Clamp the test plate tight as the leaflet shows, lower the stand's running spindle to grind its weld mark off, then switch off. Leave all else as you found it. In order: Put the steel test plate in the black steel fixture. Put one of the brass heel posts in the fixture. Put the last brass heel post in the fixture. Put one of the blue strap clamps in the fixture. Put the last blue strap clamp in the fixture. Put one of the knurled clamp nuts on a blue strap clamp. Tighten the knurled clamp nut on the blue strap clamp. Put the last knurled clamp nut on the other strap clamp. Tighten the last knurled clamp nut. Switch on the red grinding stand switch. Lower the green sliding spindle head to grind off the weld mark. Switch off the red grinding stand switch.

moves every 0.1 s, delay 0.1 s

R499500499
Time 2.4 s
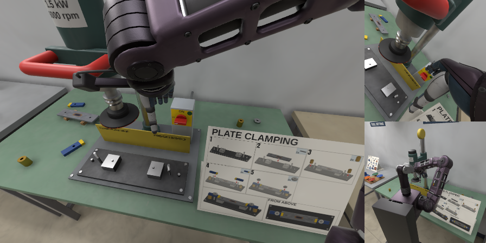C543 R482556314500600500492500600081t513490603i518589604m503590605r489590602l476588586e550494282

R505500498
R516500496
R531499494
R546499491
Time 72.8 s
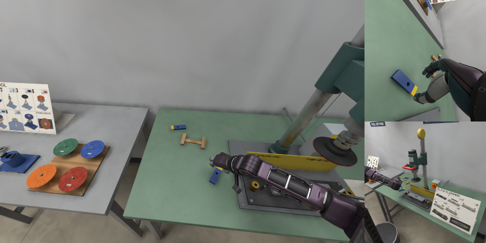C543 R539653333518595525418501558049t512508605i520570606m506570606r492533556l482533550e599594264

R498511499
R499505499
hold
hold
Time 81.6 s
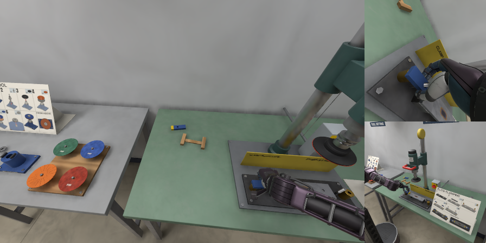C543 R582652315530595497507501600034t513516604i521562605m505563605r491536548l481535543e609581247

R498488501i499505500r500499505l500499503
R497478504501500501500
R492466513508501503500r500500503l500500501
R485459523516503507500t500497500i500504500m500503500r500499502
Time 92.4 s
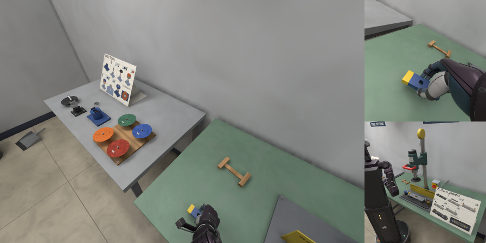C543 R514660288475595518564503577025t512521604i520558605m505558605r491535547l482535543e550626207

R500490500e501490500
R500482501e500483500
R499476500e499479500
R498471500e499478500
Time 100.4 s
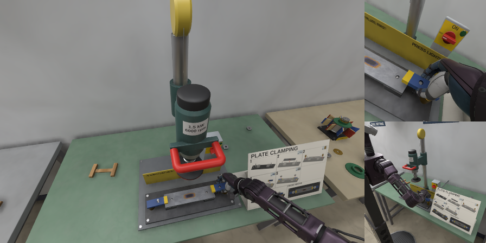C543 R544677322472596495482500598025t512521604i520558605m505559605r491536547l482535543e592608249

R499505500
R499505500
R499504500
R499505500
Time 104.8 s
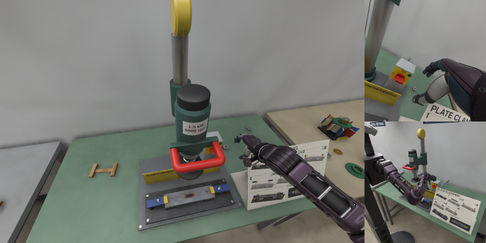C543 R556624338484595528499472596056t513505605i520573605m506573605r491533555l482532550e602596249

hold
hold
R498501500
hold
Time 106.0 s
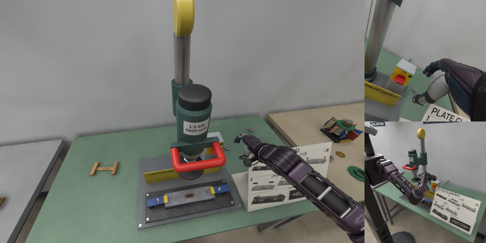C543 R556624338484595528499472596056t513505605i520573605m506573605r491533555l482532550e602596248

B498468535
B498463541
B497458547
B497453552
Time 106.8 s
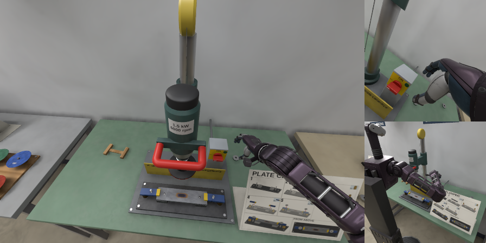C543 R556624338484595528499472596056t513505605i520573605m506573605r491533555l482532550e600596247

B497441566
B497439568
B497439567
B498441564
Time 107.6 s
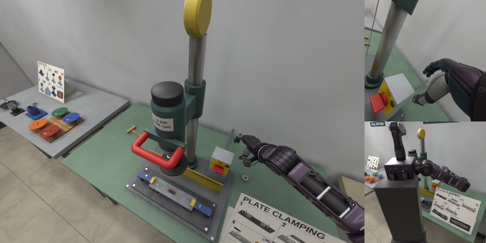C543 R555624338484595528499472596056t513505605i520573605m506573605r491533555l482532550e599596247

B497457548
B497462542
B498468536
B498474529
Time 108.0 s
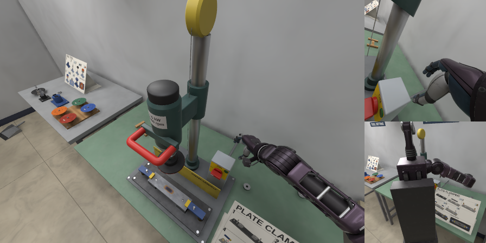C543 R555624338484595528499472596056t513505605i520573605m506573605r491533555l482532550e600597248

B498480522
B499486515
B500493507
hold
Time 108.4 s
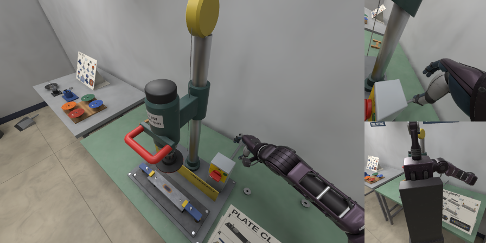C543 R555624338484595528499472596056t513505605i520573605m506573605r491533555l482532550e600597249

hold
hold
R500500500
hold
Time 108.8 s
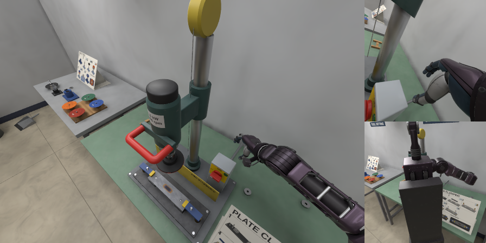C543 R556624338484595528499472596056t513505605i520573605m506573605r491533555l482532550e602597249

hold
hold
hold
R505509497
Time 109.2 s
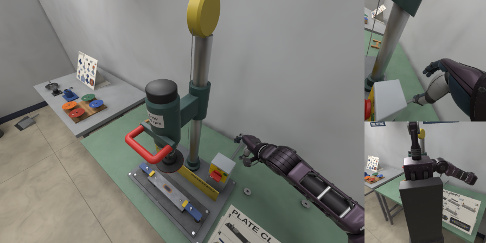C543 R556624338484595528499472596056t513505605i520573605m506573605r491533555l482532550e602596249

R512520494500499499500
R521534489499494493500
R527545486498489488500
R528552485497485484500
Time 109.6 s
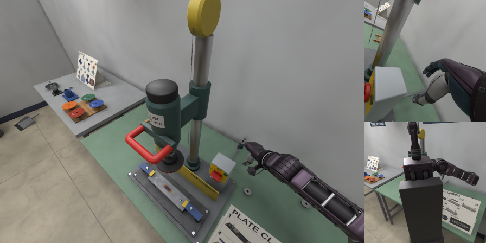C543 R563635335489596526492473596056t513505605i520573605m506573605r491533555l482532550e603595244

R524553485497483482500
R521554485497482481500
R519555486496481481500
R519556487496480481500
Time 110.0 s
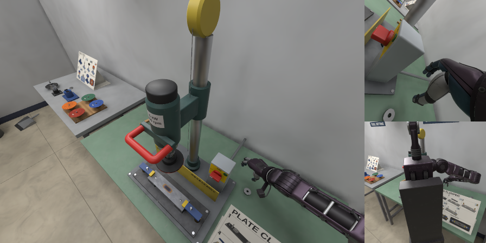C543 R573658329507597521463483591056t513505605i520573605m506573605r491533555l482532550e605591243

R518555488496480483500
R513548491497484487500
R508538495498490491500
R503527497499495495500
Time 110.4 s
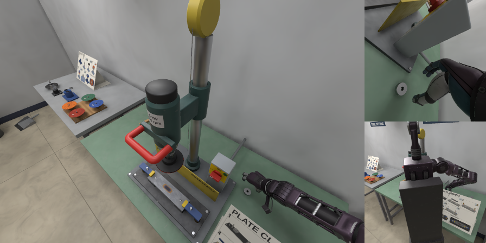C543 R581680324523595521438498579056t513505605i520573605m506573605r491533555l482532550e603594250

R500518498
R500510499
R499504499
R499501499
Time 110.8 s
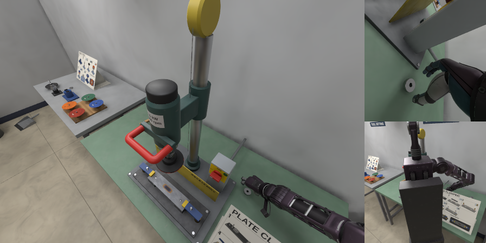C543 R582686324525594521436500577056t513505605i520573605m506573605r491533555l482532550e600598252

hold
hold
hold
hold
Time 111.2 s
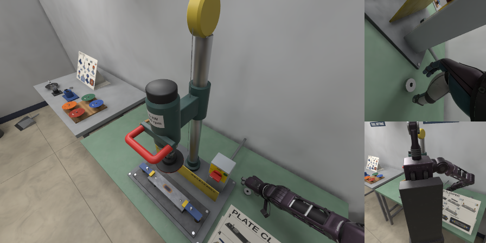C543 R582687324525594521436500577056t513505605i520573605m506573605r491533555l482532550e600598252

R499499500
hold
hold
hold
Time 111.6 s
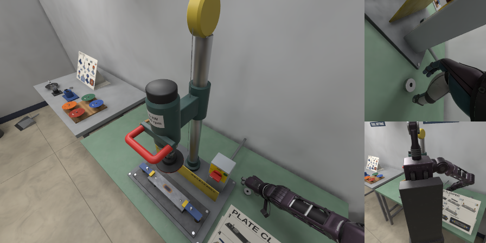C543 R582687324525594521436500577056t513505605i520573605m506573605r491533555l482532550e600598252

R500508500t500503500i500498500m500498500r500501500
R500517500t500508500i500496500m500496500r500501499l500501498
R499522500t500503500i500498500m500498500r500501500l501500500
R499521500t500508500i500495500m500495500r500500499l501500499
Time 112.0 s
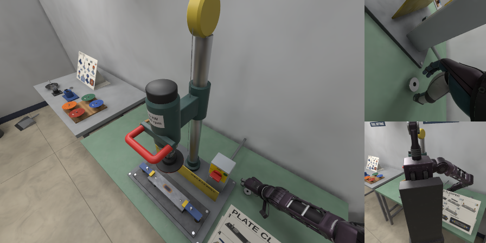C543 R582691324525594521436500577049t513509605i520571605m506571605r492534555l482533549e598600254

R499516500t500501500i500499500m500499500r500500501l500500501
R499511500t500507500i500496500m500496500r500500499l500500499
Rt500501500i500499500m500498500r500500501l500500501
Rt500507499i500496500m500496499r500500499l500500499
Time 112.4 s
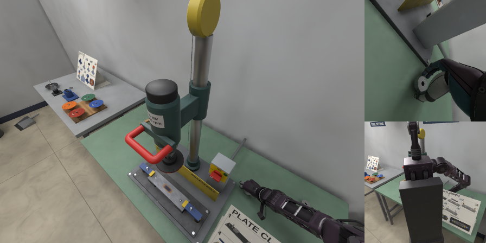C543 R582698324525594521436500577041t513514605i520568605m506568605r492534554l482533549e594604257

Rt500498500i500499500m500499500r500500501l500500501
R499500499t500504500i500495500m500495500
Ri500495500
Ri500495500m500495500
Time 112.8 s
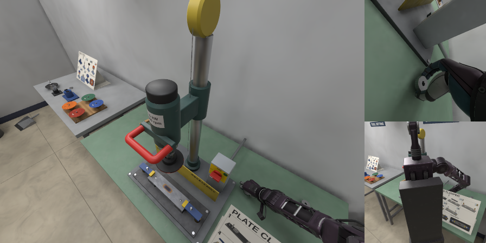C543 R582698324525594521436500577035t513516605i520564605m506564605r492534555l482533550e594604257

Rt500499500i500495500m500495500
Rt500503500i500499500m500499500
Rt500510498i500497499m500497499r500500499l501500498
Rt501517496i499495498m499496498r500500497
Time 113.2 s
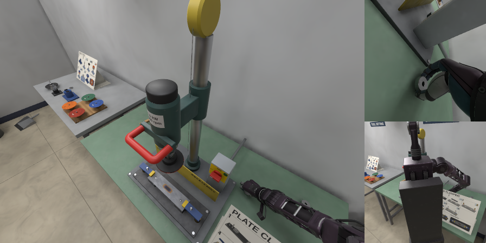C543 R582698324525594521436500577032t513516605i520561606m506561605r492534555l482533550e594604257

Ri499494499m499494498
Rt501515497i499492499m500492498l501500498
Rm500492498r500500498l501500498
Rr500500498
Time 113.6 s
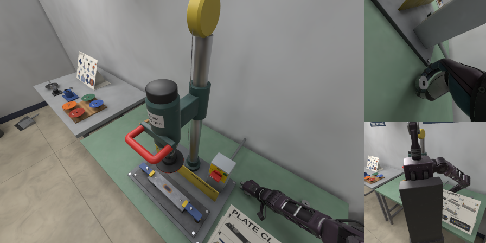C543 R582698324525594521436500577029t513519604i520561605m505561605r492534553l483533548e594604257

Rt501515496r500500498l500500498
hold
Rr500500498l500500498
R499496500
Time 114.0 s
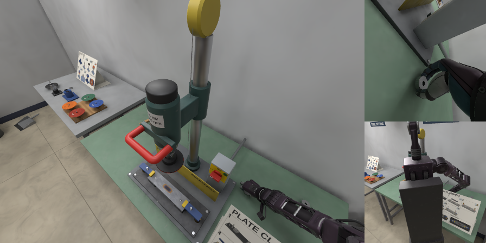C543 R582698324525594521436500577029t513519604i520561605m505561605r492534551l482533546e594604257

R499491500
R498483499499502500500r500501498l500501499
R498475499499506500500
R497468500498513500500
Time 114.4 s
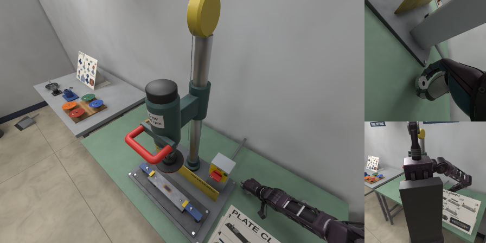C543 R582693324526595519438501579029t513519604i520561606m505561605r492534548l482533544e596603255

R498463500497520500500
R499461500496524500500
R501462501497525500500
R503461502498525501500
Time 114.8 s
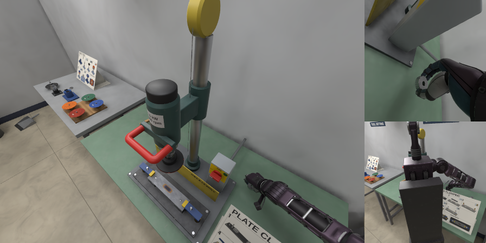C543 R582678324529595507463505593029t513519604i520561606m505561605r492534548l482534544e598602245

R506459502499525501500
R510454503501522501500e509487499
R513449504504519500500e512482500
R513446503507513499500
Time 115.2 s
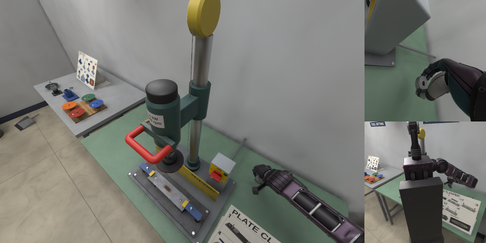C543 R586660324528596498496504600029t513519604i520561606m505561605r492534548l482534544e600600242

R510446500509507497500
R507445498510501496500
R503447497510498496500
R501456497507498498500
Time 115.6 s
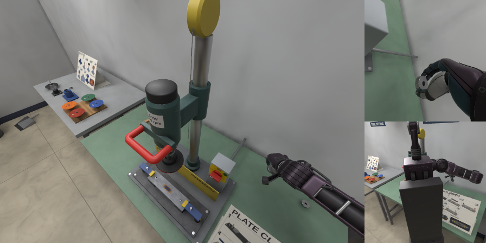C543 R590637325532594508504490599029t513519604i520561606m505561605r492534548l482534544e607589240

R500469498
R499483500
hold
R499499501
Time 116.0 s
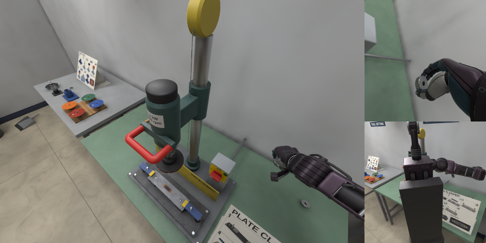C543 R591626324533594513503486599029t513519604i520561606m505561605r492534548l482534544e610580237

hold
hold
B500506500
B499517500
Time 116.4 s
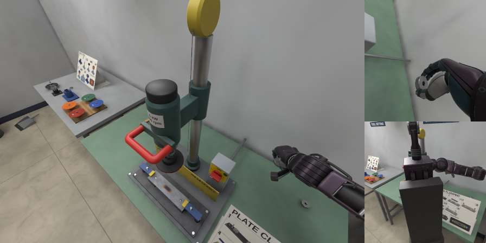C543 R591626324533594512503486599029t513519604i520561606m505561605r492534548l482534544e610580238

B498529500
B498540500
B498549500
B497557500
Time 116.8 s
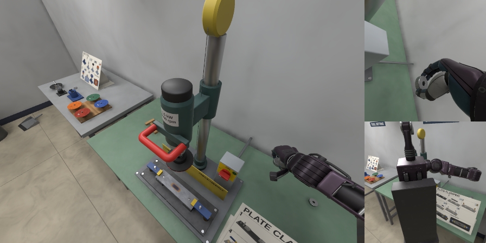C543 R590626324533594513503486599029t513519604i520561606m505561605r492534548l482534544e611580238

B497562501
B497564501
B497565500
B496564500
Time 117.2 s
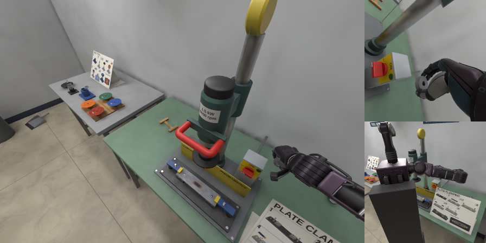C543 R591626324533594512503486599029t513519604i520561606m505561605r492534548l482534544e614580238

B497560500
B497553500
B498545500
B498535501
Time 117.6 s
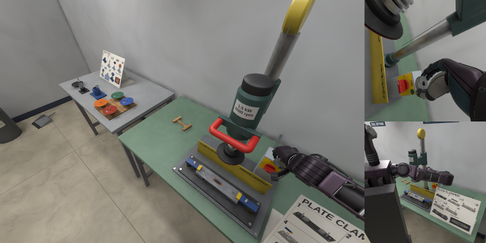C543 R591625324533594512503486599029t513519604i520561606m505561605r492534548l482534544e614580238

B499524501
B499511500
hold
hold
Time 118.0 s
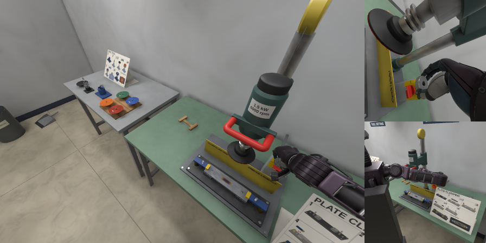C543 R592625324533594512503486599029t513519604i520561606m505561605r492534548l482534544e612580237

hold
hold
hold
hold
